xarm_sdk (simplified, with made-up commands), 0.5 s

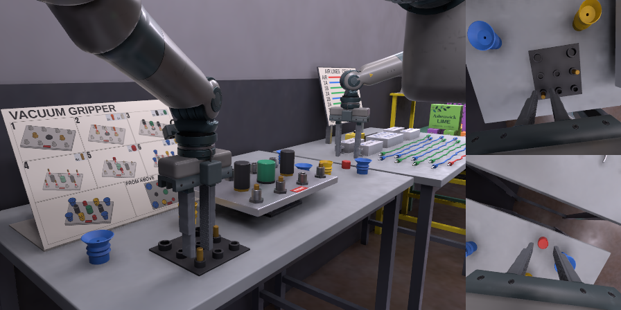R 490 -472 55, 0 0 -100, -98 -21 0, 52. L 353 374 39, 0 0 -100, 0 -100 0, 30. Base. Camera -118 797 340, 66 -72 -21, -74 -68 0
right.set_servo_cartesian([490.1, -471.7, 54.9, 179.8, 0.0, -77.6])
right.set_gripper_position(346)
left.set_servo_cartesian([352.9, 374.4, 39.5, -179.8, 0.0, 0.1])
left.set_gripper_position(200)
base.move(0.0, 0.0, 0.0)

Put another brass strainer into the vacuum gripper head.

right.set_servo_cartesian([490.0, -471.8, 54.9, 179.8, 0.1, -77.6])
left.set_servo_cartesian([352.6, 375.0, 44.1, -179.9, 0.0, 0.1])
left.set_gripper_position(1)
